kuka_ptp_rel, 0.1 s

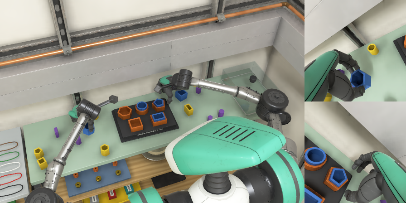R joints 107 35 -84 92 -121 72 -124, 660 -81 892, 5 1 -100, 100 8 6, 51, tips 15 14 124, 24 80 125, 6 80 125, -10 41 65, -22 39 59. L joints 101 62 -70 107 62 -83 54, 602 272 920, 0 -1 -100, -98 -20 0, 37, tips 15 -19 124, 24 -71 126, 6 -71 126, -10 -42 56, -22 -42 51. Torso joints 132. Base. Camera -303 346 1975, 64 -24 -73, -36 -93 0

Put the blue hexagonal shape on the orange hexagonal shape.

R: PTP_REL {A1 -0.91, A2 2.74, A3 0.35, A4 -0.17, A5 1.40, A6 -3.08, A7 -4.88}
R: GRIP(51.3)
L: PTP_REL {A1 0.41, A2 -4.04, A3 -0.54, A4 -1.78, A5 -2.13, A6 -3.38, A7 5.06}
L: GRIP(22.0)
